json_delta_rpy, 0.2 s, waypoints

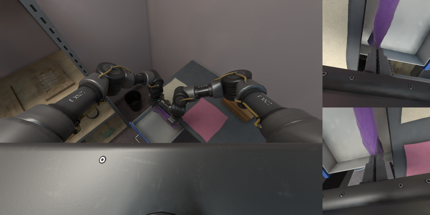R 389 -91 859, 0 0 -100, 71 -71 0, 2. L 515 35 859, 0 0 -100, -70 71 0, 3. Base. Head 0 63. Camera 113 0 1619, 45 0 -89, 0 -100 0

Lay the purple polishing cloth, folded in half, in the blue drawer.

{"right": {"position": {"x": 4.7, "y": -4.5, "z": -14.8}, "rotation": {"roll": 0.0, "pitch": -0.2, "yaw": 0.0}, "grip": 0.00}, "left": {"position": {"x": 5.0, "y": -4.5, "z": -14.8}, "grip": 0.05}}
